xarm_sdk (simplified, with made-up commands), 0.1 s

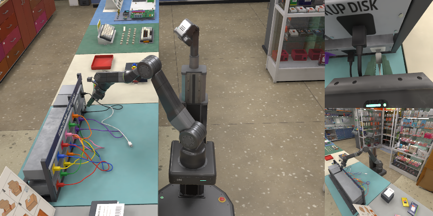R -229 -642 62, 5 -63 -78, -100 -8 0, 15. Base. Camera 1596 -13 1228, -83 -8 -54, -8 100 -3
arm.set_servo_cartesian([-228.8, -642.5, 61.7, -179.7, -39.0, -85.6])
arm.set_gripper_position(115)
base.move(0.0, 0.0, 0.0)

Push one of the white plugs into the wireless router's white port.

arm.set_servo_cartesian([-226.9, -652.5, 60.9, -180.1, -39.6, -85.4])
arm.set_gripper_position(0)
base.move(0.0, 0.2, 0.0)
